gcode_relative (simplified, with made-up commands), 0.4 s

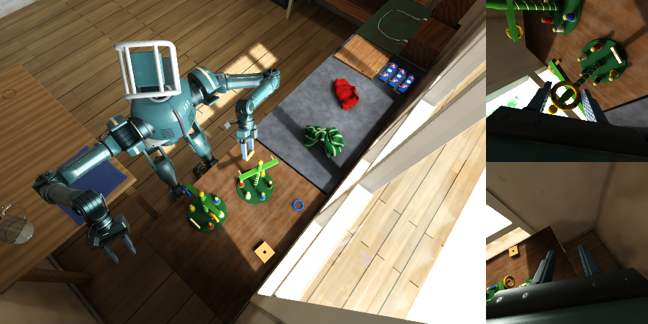R 493 -448 428, 65 -14 -74, -21 -98 0, 44. L 430 147 276, 55 -36 -75, -22 81 -55, 57. Base. Camera 791 -262 1322, -30 32 -90, 67 74 4

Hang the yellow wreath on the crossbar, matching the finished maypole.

T2 G91 G1 X-15.8 Y-39.3 Z-39.4 A17.7 B-3.8 C-18.4 S47.7
